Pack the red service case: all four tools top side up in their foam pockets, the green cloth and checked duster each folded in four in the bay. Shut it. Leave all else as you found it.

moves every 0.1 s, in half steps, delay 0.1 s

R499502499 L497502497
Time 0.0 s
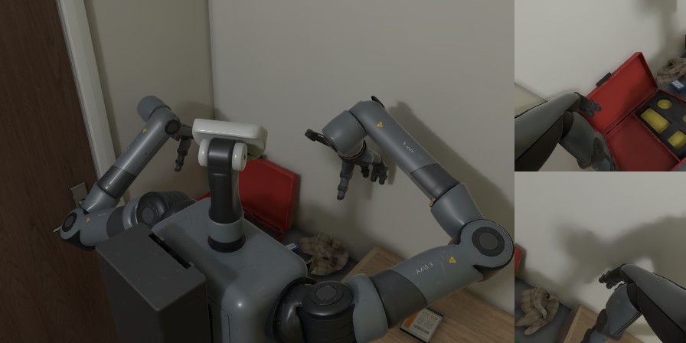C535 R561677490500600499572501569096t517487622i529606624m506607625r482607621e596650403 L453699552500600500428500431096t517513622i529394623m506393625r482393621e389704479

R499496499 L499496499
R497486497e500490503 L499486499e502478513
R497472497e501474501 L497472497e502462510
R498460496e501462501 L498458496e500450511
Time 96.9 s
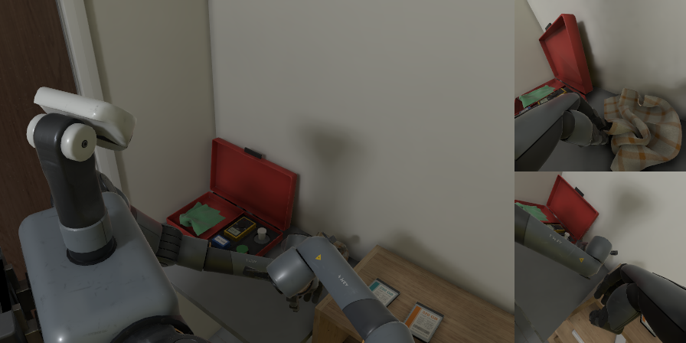C535 R523716433500600500545500589020t517528624i525566625m506565625r486565621e550648332 L536758507530594516538504408000t516461625i524446626m506447626r487450621e443700461

Lt503477492i499512495m500506496
Lt504472490i499515494m500508496
hold
hold
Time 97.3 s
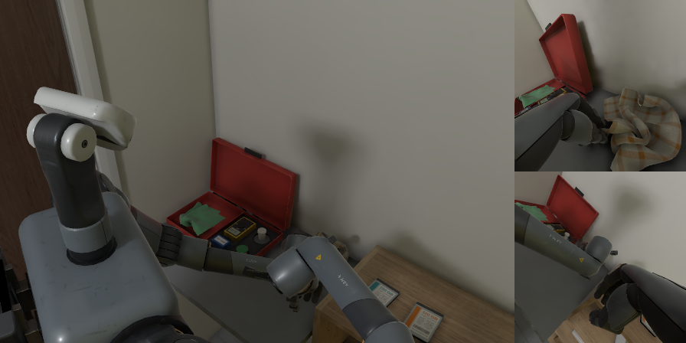C535 R523716433500600500545500589020t517528624i525566625m506565625r486565621e550648332 L536758507530594516538504408000t516458625i524445626m506446626r487452621e443700461

R503502500t500499500i500501500m500501500r500501500 L504482498497510503500
R503502503501500501500t500495500i500504500m500505500r500505500 L507462495493520507500
R504502504502502504500 L507448495492528512500e483488530
R507502507503502506500i500503500 L508442494493534513500e483484536
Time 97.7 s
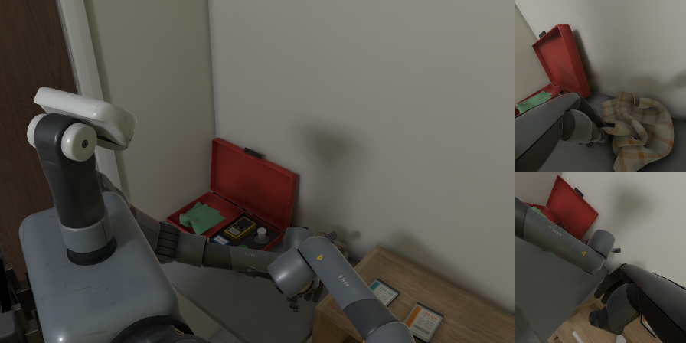C535 R524716433500600500545500589025t517526624i525568625m506568625r486568621e550648332 L537753506528595510529502404000t515457625i524445626m506446626r487452621e442700463

R510500512506504505500 L508442494498540514500
R512500514507506507500 L507444493499542516500
R512500514506506508500 L505444491499544516500
R513500515506504508500 L504444493501544514500
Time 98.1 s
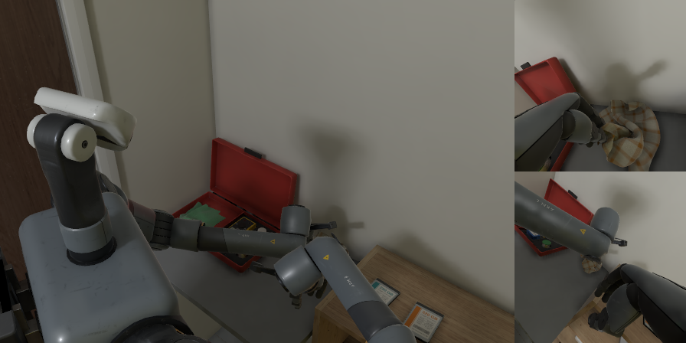C535 R526716436495600504548499588030t517524624i526570625m506570625r485570621e550649331 L538740505519598501499502400000t515457625i524445626m506446626r487452621e438696470

R513500518509504508500 L504448493502544513500
R515500519509506508500 L502448491502544513500e483472536
R516500521509508511500 L500450489502546510500e480470536
R518498522510508512500 L498454485502546507500
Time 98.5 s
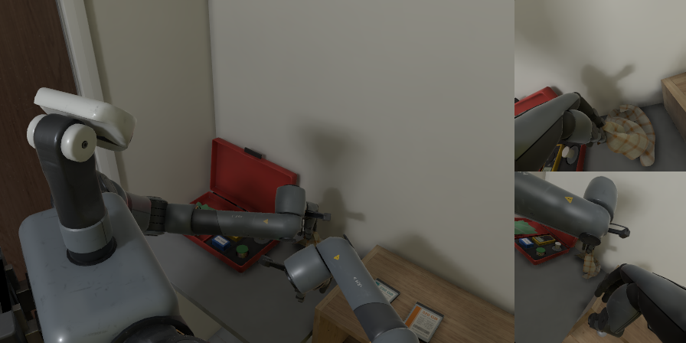C535 R528715441489599510552498585030t517524624i526570625m506570625r485570621e549650331 L538728503509600498465502406000t515457625i524445626m506446626r487452621e434691477

R521498525510508512500 L495460482503546506500
R522498526512510514500 L494462480502546504500
R522498529513510515500 L492466482500546503500t505476491
R524500530513510515500 L492466482501546501500
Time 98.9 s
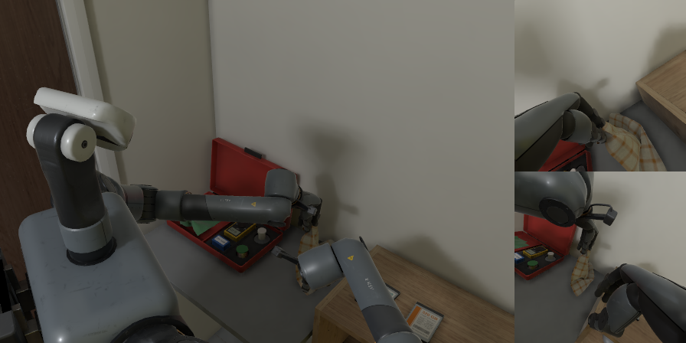C535 R532714447479596519558496581030t517524624i526570625m506570625r485570621e549653332 L536719499505600498435501424000t514457624i524445626m506446626r487452621e428686483

R524500530513510515500 L492466479503546503500
R524500530513510515500 L494464480501546501500e477464525
R525498529513510515500e493522507 L494464480501546501500
R524498527513510515500 L491464481501546501500
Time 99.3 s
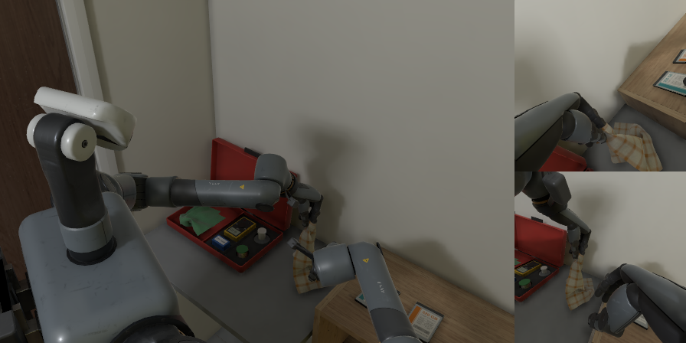C535 R537713454470591530564496576030t517524624i526570625m506570625r485570621e548656333 L534711495503600498413501451000t514457624i524445626m506446626r487452621e422680488

R524500527512512514500 L492464479501546501500
R522500529512510514500 L494464480503546503500
R521500527512510514500 L494464483501542501500
R519500523510508512500 L492466485501540501500
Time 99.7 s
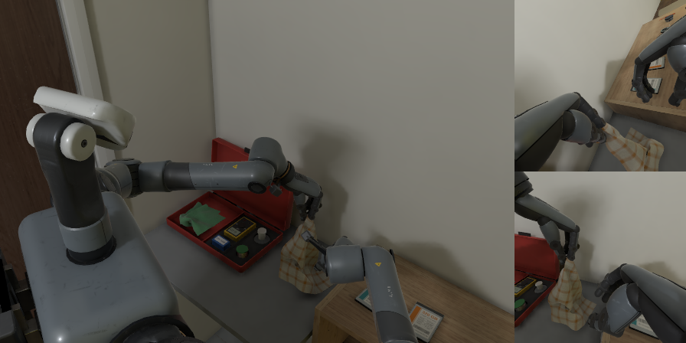C535 R541713461463584540570497571030t517524624i526570625m506570625r485570621e547661336 L532702491501600500401501483000t514457624i524445626m506446626r487452621e419673492

R516500521509508511500 L492464485501538501500
R515500519509508511500 L494464486499534501500
R513502518509506508500 L494468489499530501500
R515502516509506508500 L495470490500528500500
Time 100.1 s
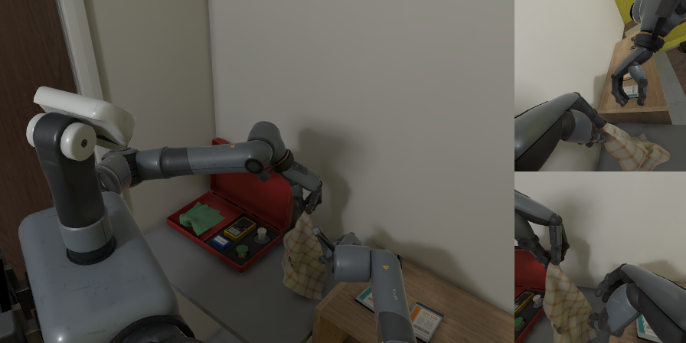C535 R544712466459578547575499567030t517524624i526570625m506570625r485570621e545664338 L530694488500600500401500511000t513457624i524445626m506446626r487452621e419667495

R513502515506506508500 L495470490500528500500
R512500514506506508500 L495470490500528500500
R510500512507504507500 L495472490499524501500
R509502511506504505500 L495476493499520501500
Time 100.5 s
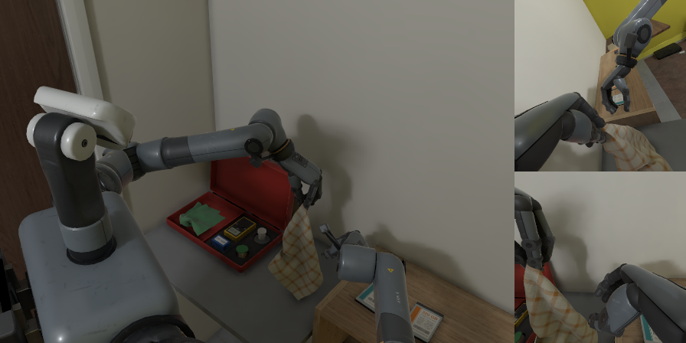C535 R547711470456573553577500563030t517524624i526570625m506570625r485570621e544666340 L529688486501600501405501531000t513457624i524445626m506446626r487452621e420664496

L498486496500512500500
hold
hold
hold
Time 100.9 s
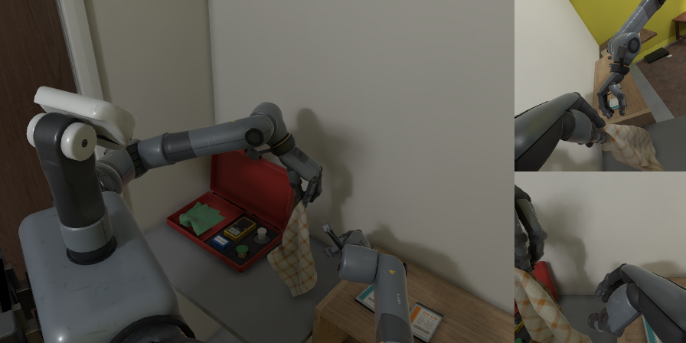C535 R548711471456571555578501562030t517524624i526570625m506570625r485570621e544667341 L528685485501600500407500538000t513457624i524445626m506446626r487452621e421662496

hold
R500500500
R496500502
hold
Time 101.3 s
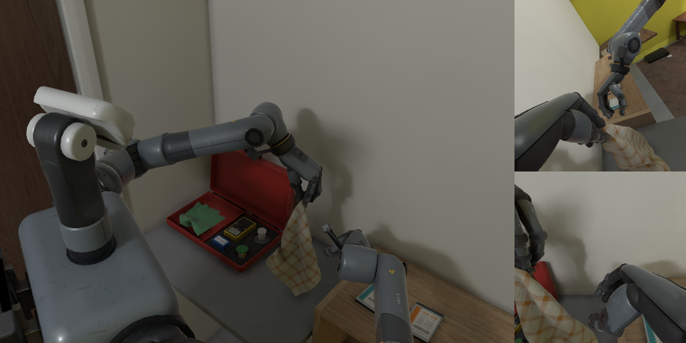C535 R548711471456571555578501562030t517524624i526570625m506570625r485570621e544667341 L528685485501600500407500538000t513457624i524445626m506446626r487452621e421662496

hold
hold
hold
hold
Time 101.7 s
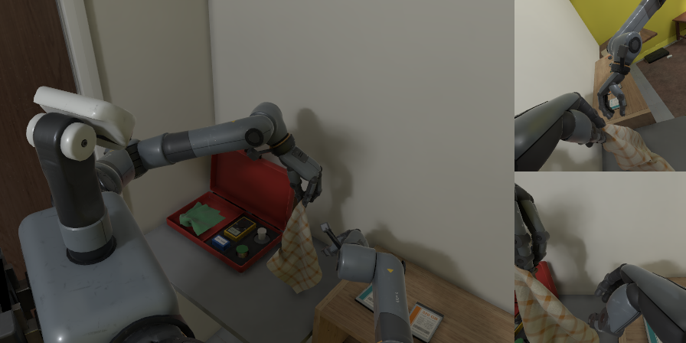C535 R547711471456571555578500562030t517524624i526570625m506570625r485570621e544667342 L528685485501600500407500538000t513457624i524445626m506446626r487452621e421662496

hold
hold
hold
hold
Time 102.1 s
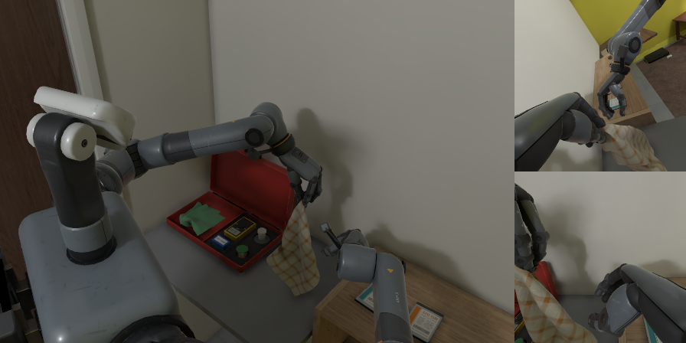C535 R547711471456571555578500562030t517524624i526570625m506570625r485570621e544667342 L528685485501600500407500538000t513457624i524445626m506446626r487452621e421662496

hold
hold
hold
hold
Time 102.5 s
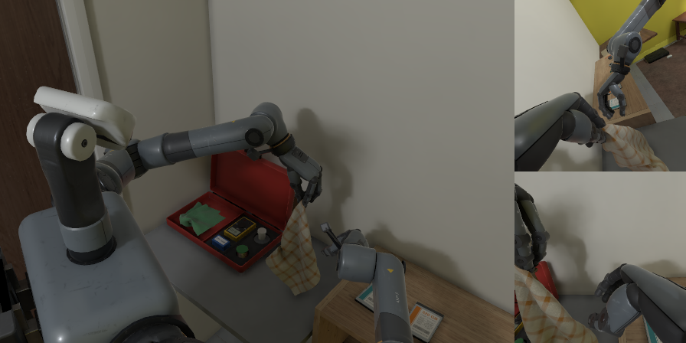C535 R547711471456571555578500562030t517524624i526570625m506570625r485570621e544667342 L528685485501600500407500538000t513457624i524445626m506446626r487452621e421662496

hold
hold
hold
hold
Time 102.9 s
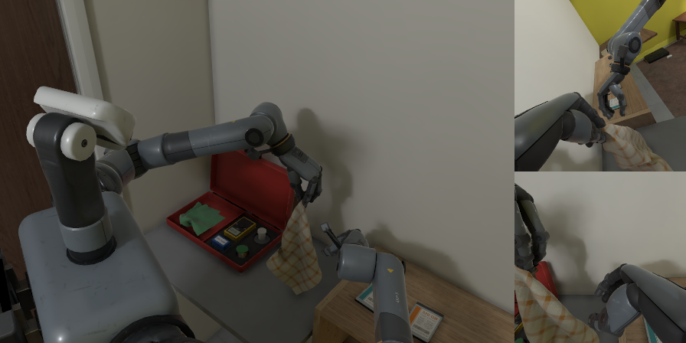C535 R547711471456571555578500562030t517524624i526570625m506570625r485570621e544667342 L528685485501600500407500538000t513457624i524445626m506446626r487452621e421662496

hold
hold
hold
hold
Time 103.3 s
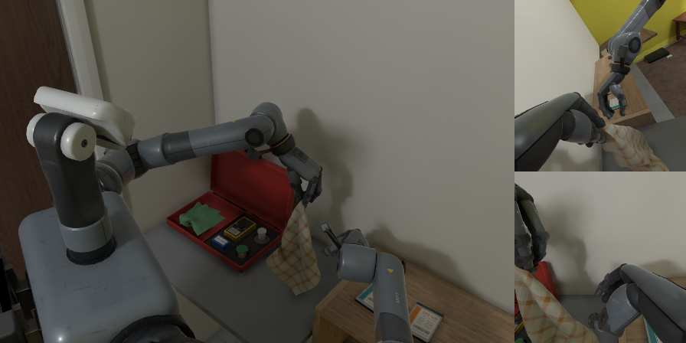C535 R547711471456571555578500562030t517524624i526570625m506570625r485570621e544667342 L528685485501600500407500538000t513457624i524445626m506446626r487452621e421662496

hold
hold
L501502499500510500500
L500500497500520500500
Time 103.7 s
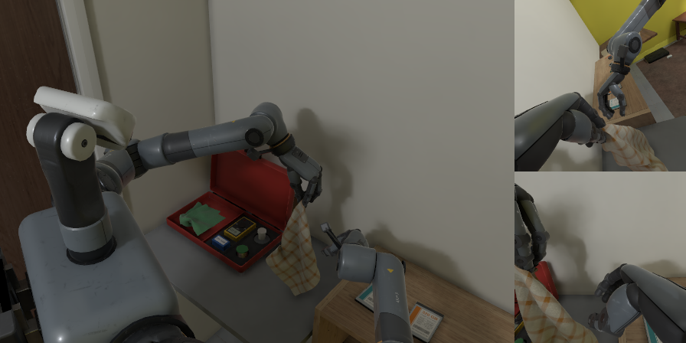C535 R547711471456571555578500562030t517524624i526570625m506570625r485570621e544667342 L528685485501600500408500539000t513457624i524445626m506446626r487452621e421662496

L501498499500526500500
L503498500501532501500
L500498500501538501500
L501496499500542500500
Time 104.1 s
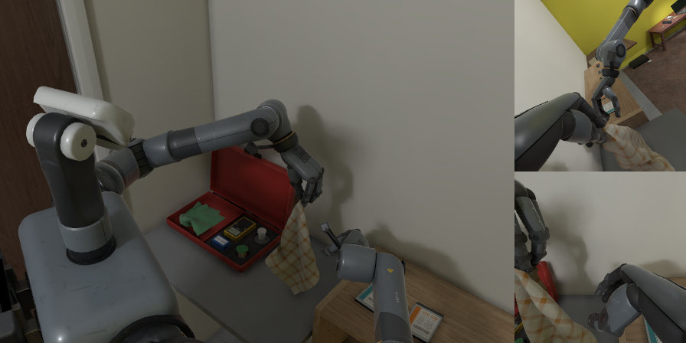C535 R547711471456571555578500562030t517524624i526570625m506570625r485570621e544667342 L528684485500600501418500558000t513457624i524445626m506446626r487452621e424662497

L501496499500542500500
L501496499500542500500
L501498499499542501500
L500498500500540503500
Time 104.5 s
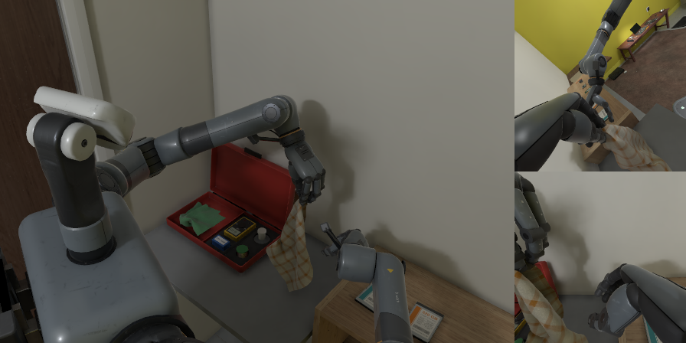C535 R547711471456571555578500562030t517524624i526570625m506570625r485570621e544667342 L528683485501600500441500581000t513457624i524445626m506446626r487452621e431661496

L501498499501536501500
L501496499500532500500
L501498499500526500500
L500500500500518500500
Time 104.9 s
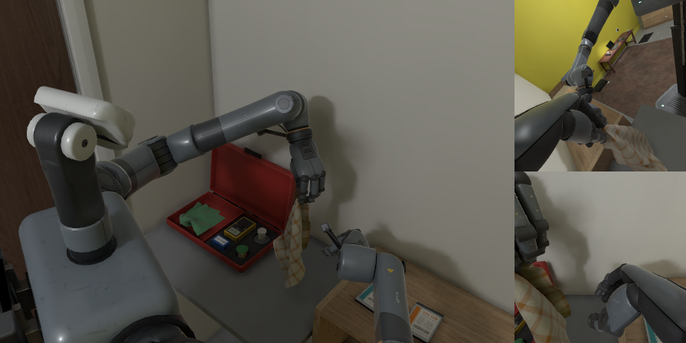C535 R547711471456571555578500562030t517524624i526570625m506570625r485570621e544667342 L528682485500600500464500593000t513457624i524446626m506446626r487452621e439660495

hold
L500502500501502501500
hold
L501502499500500500500
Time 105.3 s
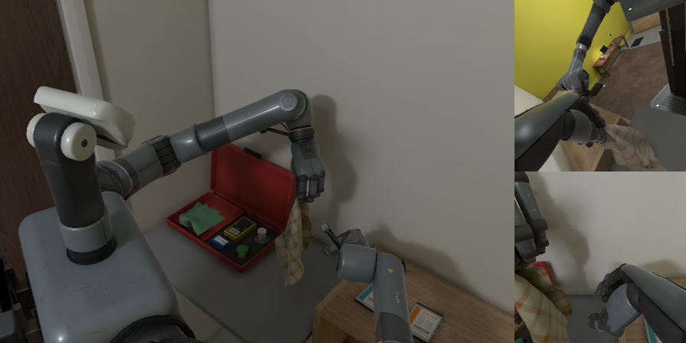C535 R547711471456571555578500562030t517524624i526570625m506570625r485570621e544667342 L528682485500600501470499595000t513457624i524446626m506446626r487452621e441659495

hold
hold
hold
hold
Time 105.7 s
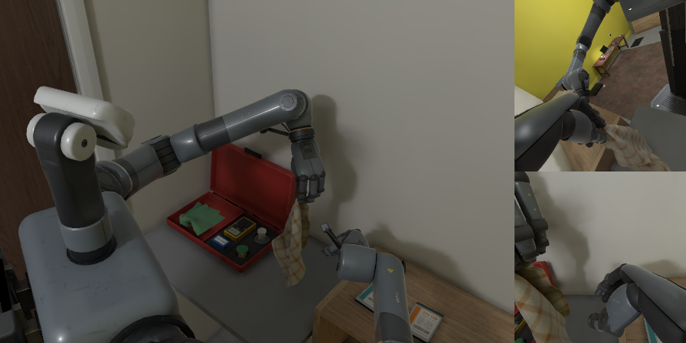C535 R547711471456571555578500562030t517524624i526570625m506570625r485570621e544667342 L528682485500600500470500595000t513457624i524446626m506446626r487452621e441659495

hold
hold
hold
hold
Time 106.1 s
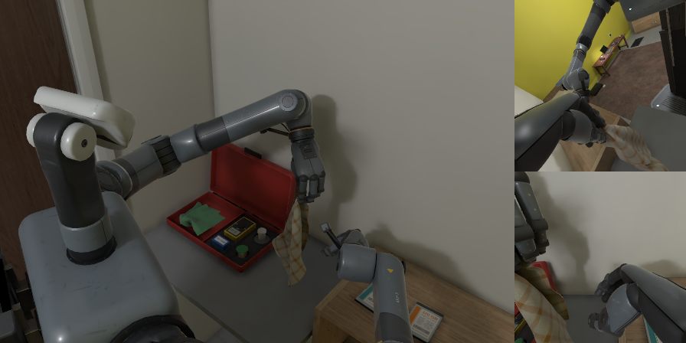C535 R547711471456571555578500562030t517524624i526570625m506570625r485570621e544667342 L528682485500600500469500595000t513457624i524446626m506446626r487452621e441659495

hold
hold
hold
hold
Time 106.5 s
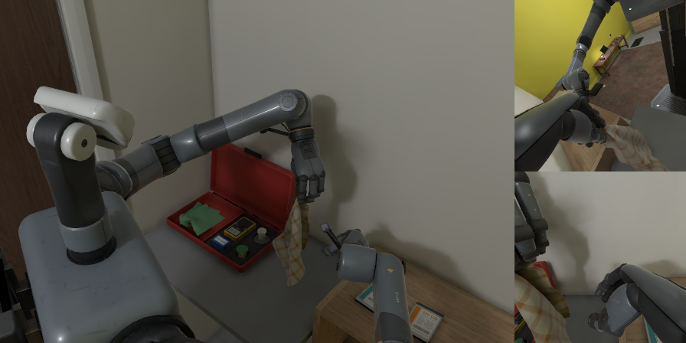C535 R547711471456571555578500562030t517524624i526570625m506570625r485570621e544667342 L528682485500600500469500595000t513457624i524446626m506446626r487452621e441659495

hold
hold
hold
hold
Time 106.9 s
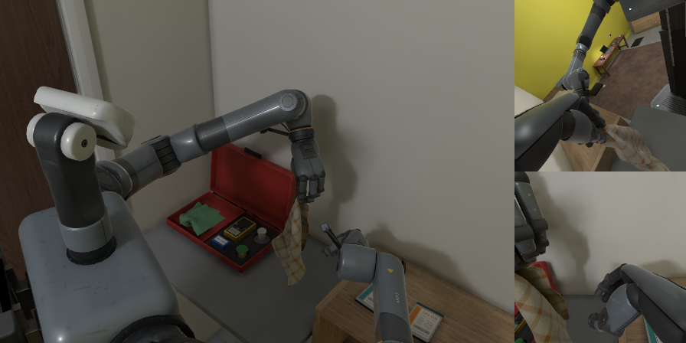C535 R547711471456571555578500562030t517524624i526570625m506570625r485570621e544667342 L528682485500600500469500595000t513457624i524446626m506446626r487452621e441659495

hold
hold
hold
L497496494501508496500
L493492490501514490500
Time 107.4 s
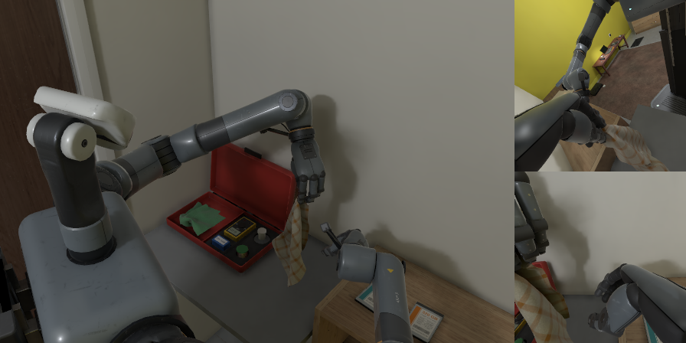C535 R547711471456571555578500562030t517524624i526570625m506570625r485570621e544667342 L528682485500600500469500595000t513457624i524446626m506446626r487452621e441659495

L488486489502520486500
L487484488501524484500
L487482488501524484500
L488482486502524483500
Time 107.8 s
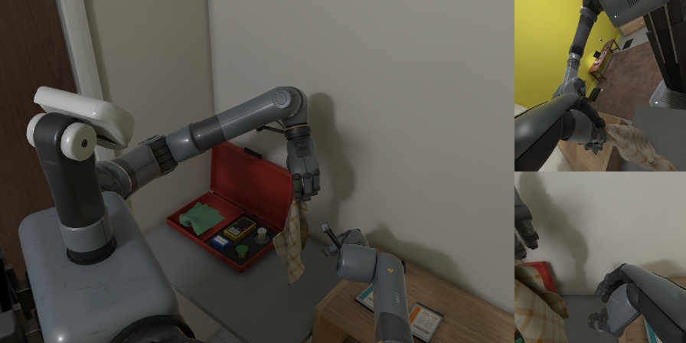C535 R547711471456571555578500562030t517524624i526570625m506570625r485570621e544667342 L526679483510600501483501599000t513457624i524446626m506446626r487452621e439660495

L488482486502524483500
L487484488502524486500
L490488490502520489500
L494492492500512492500
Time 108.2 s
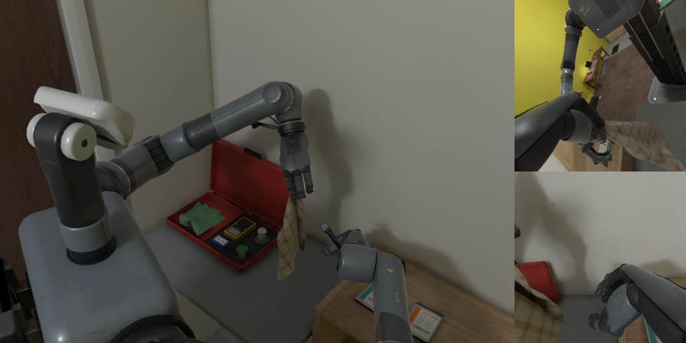C535 R547711471456571555578500562030t517524624i526570625m506570625r485570621e544667342 L524675480522597500501500600000t513457624i524446626m506446626r487452621e436660496

L498498496500506497500
hold
hold
R501502499 L501502499500500500500
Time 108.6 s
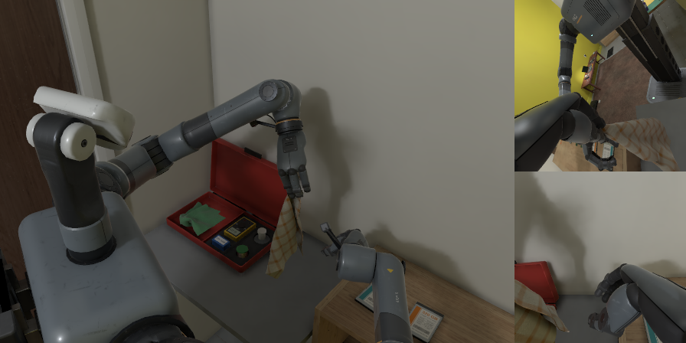C535 R547711471456571555578500562030t517524624i526570625m506570625r485570621e544667342 L523673480526597499507499600000t513457624i524446626m506446626r487452621e436660496

hold
hold
hold
hold
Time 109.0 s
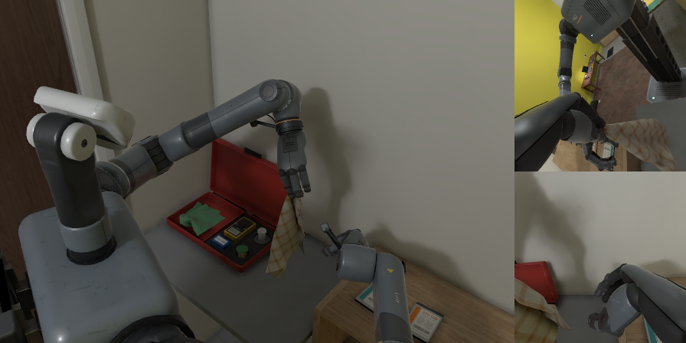C535 R547711471456571555578500562030t517524624i526570625m506570625r485570621e544667342 L523673480526597499507499600000t513457624i524446626m506446626r487452621e436660496

hold
hold
hold
hold
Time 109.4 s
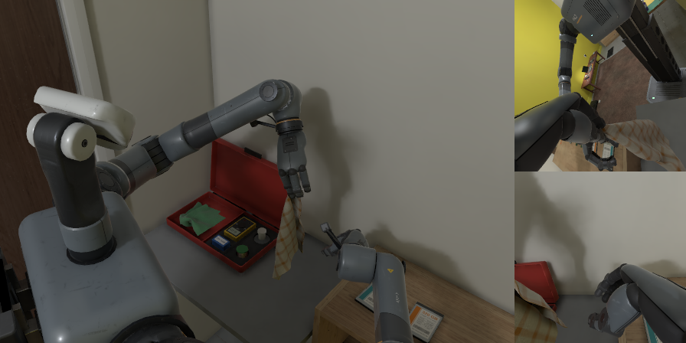C535 R547711471456571555578500562030t517524624i526570625m506570625r485570621e544667342 L523673480526597499507499600000t513457624i524446626m506446626r487452621e436660496

hold
hold
hold
hold
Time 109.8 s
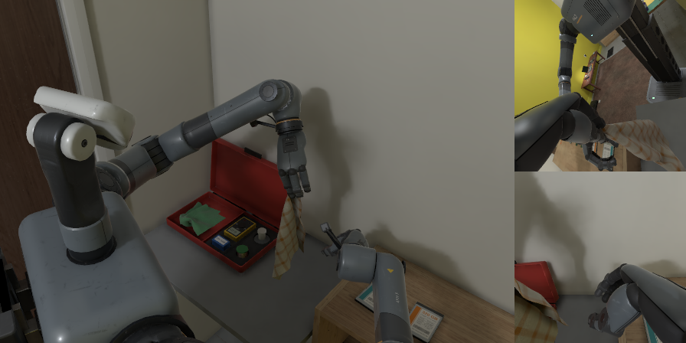C535 R547711471456571555578500562030t517524624i526570625m506570625r485570621e544667342 L523673480526597499507499600000t513457624i524446626m506446626r487452621e436660496

hold
hold
hold
hold
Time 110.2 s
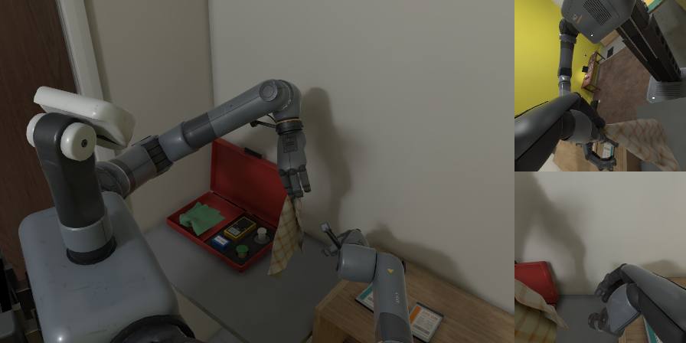C535 R547711471456571555578500562030t517524624i526570625m506570625r485570621e544667342 L523673480526597499507499600000t513457624i524446626m506446626r487452621e436660496

hold
R483520503510506507500
R463540507519512512500
R444558511526518519500
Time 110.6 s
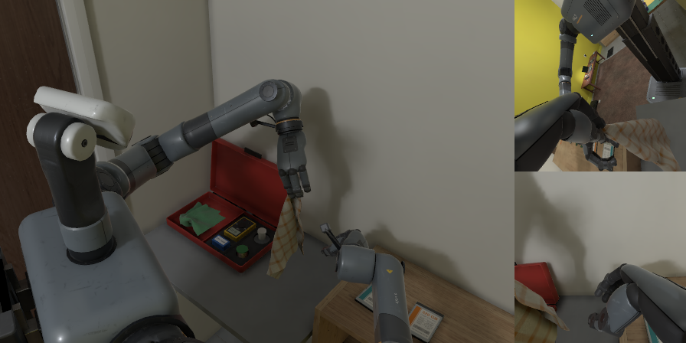C535 R546712472456569557579500561030t517524624i526570625m506570625r485570621e543668341 L523673480526597499507499600000t513457624i524446626m506446626r487452621e436660496

R436560517530522520500
R447546528520516513500
R463522537509508505500
R475508539
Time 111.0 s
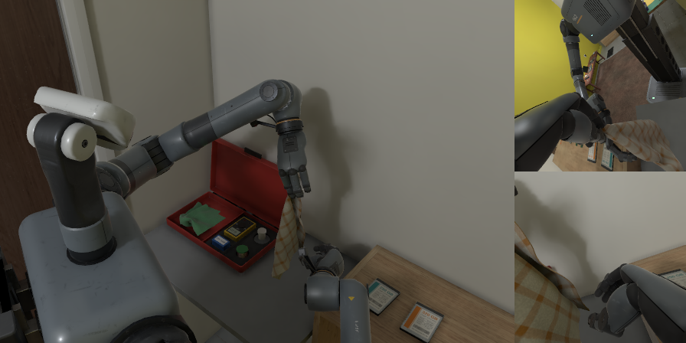C535 R533723476456551574586500550030t517524624i526570625m506570625r485570621e531687341 L523673479526597499507499600000t513457624i524446626m506446626r487452621e436660496

R482508535
R491504522
hold
hold
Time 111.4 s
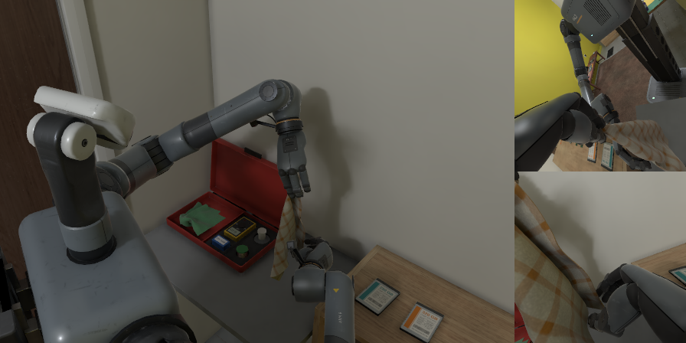C535 R529724484457550575587500550030t517524624i526570625m506570625r485570621e527690347 L523673480526597499507500600000t513457624i524446626m506446626r487452621e436660496

hold
hold
R501502499
hold
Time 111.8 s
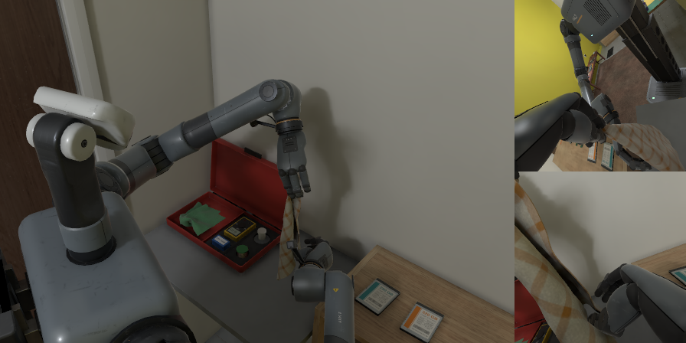C535 R529723483457550575587500549030t517524624i526570625m506570625r485570621e527690347 L523673480526597499507499600000t513457624i524446626m506446626r487452621e436660496

hold
R501502499501500501500
hold
hold
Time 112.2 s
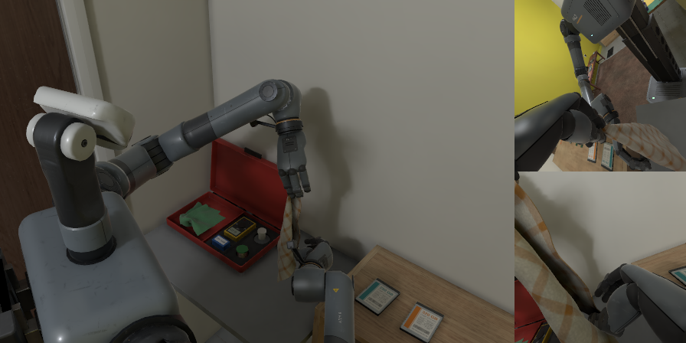C535 R529723483457550575587500549030t517524624i526570625m506570625r485570621e527690347 L523673480526597499507499600000t513457624i524446626m506446626r487452621e436660496

hold
hold
hold
hold
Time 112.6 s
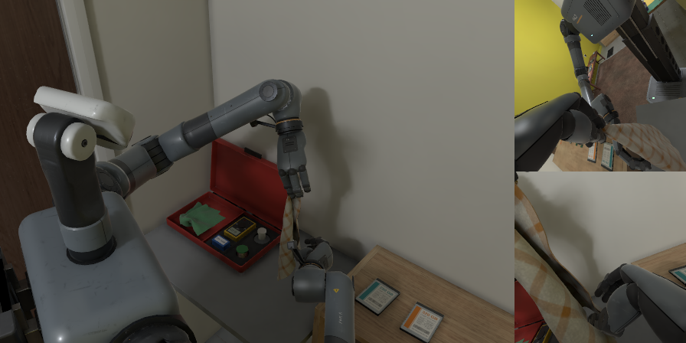C535 R529723483457550575587501549030t517524624i526570625m506570625r485570621e527690347 L523673480526597499507499600000t513457624i524446626m506446626r487452621e436660496

hold
hold
hold
hold
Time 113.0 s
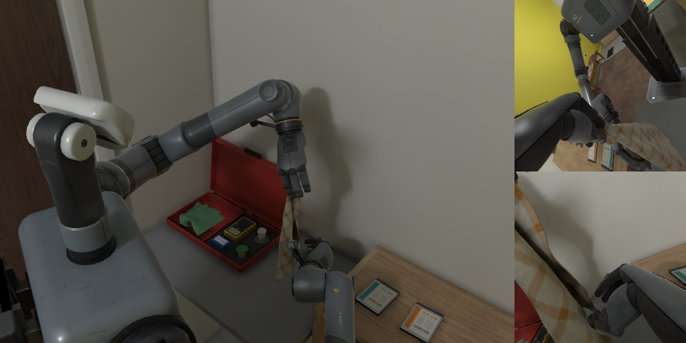C535 R529723483457550575587501549030t517524624i526570625m506570625r485570621e527690347 L523673480526597499507499600000t513457624i524446626m506446626r487452621e436660496

hold
hold
hold
hold
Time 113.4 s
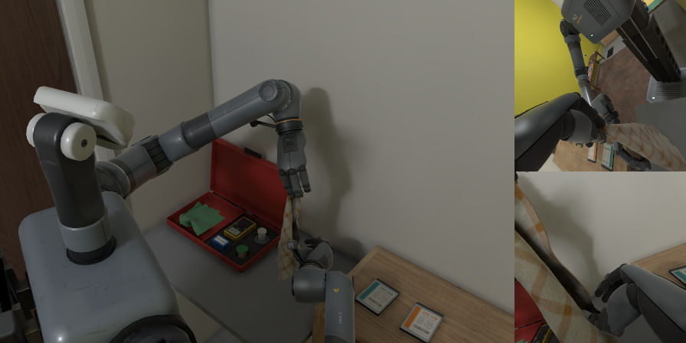C535 R529723483457550575587501549030t517524624i526570625m506570625r485570621e527690347 L523673480526597499507499600000t513457624i524446626m506446626r487452621e436660496

hold
hold
hold
hold
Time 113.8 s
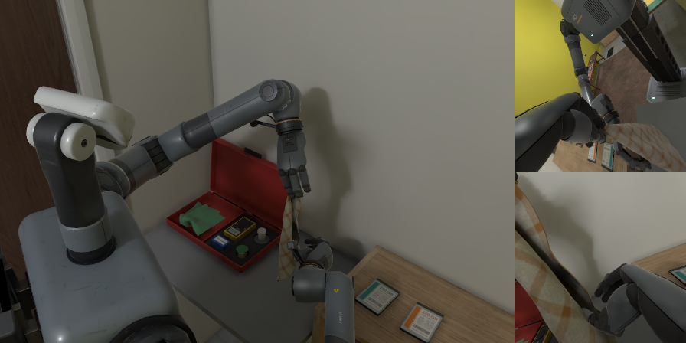C535 R529723483457550575587501549030t517524624i526570625m506570625r485570621e527690347 L523673480526597499507499600000t513457624i524446626m506446626r487452621e436660496

hold
Rt500505500i500497500m500497500r500496500
Rt500506500i500496500m500495500r500494500
Rt500506500i500495500m500495500
Rt500505500i500495500m500495500r501494500
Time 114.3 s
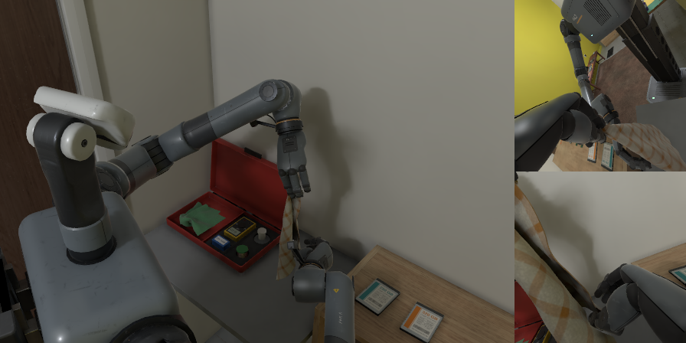C535 R529723483457550575587501549024t517527624i525567625m506567625r486567621e527690347 L523673480526597499507499600000t513457624i524446626m506446626r487452621e436660496

Rt500504500i500495500m500495500r501494500
Rt500504500i500495500m500495500r501494500
Rt500504500i500495500m500495500r501494500
Rt500504500i500495500m500495500r501494500
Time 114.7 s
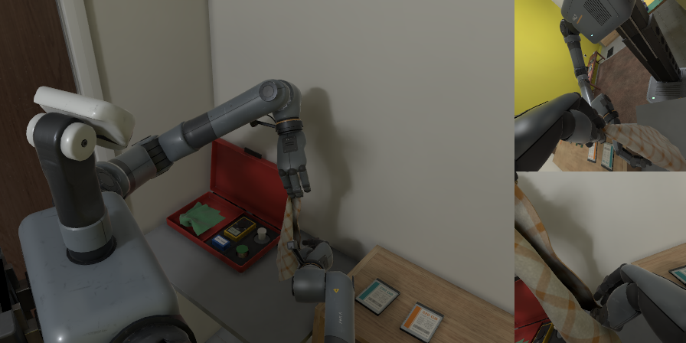C535 R529723483457550575587501549012t517533624i525561625m506561625r486559621e527690347 L523673480526597499507499600000t513457624i524446626m506446626r487452621e436660496

Rt500505500i500495500m500495500r501494500
Rt500505500i500495500m500494500r501494499
Rt500505500i499495500m500494500r501494499
Rt500505500i499494500m500494500
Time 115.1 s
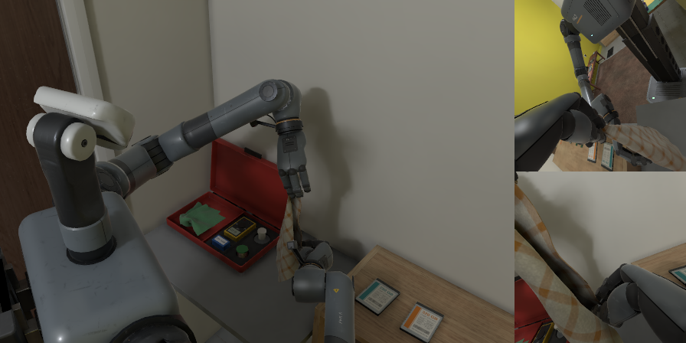C535 R529723483457550575587501549001t517538624i524555625m506555625r487552621e527690347 L523673480526597499507499600000t513457624i524446626m506446626r487452621e436660496

Rt500505499i499494499m500494499
Rt500507499i499494498m500495499
Rt501508497m500497498
Rt502516495i499491497m500495497
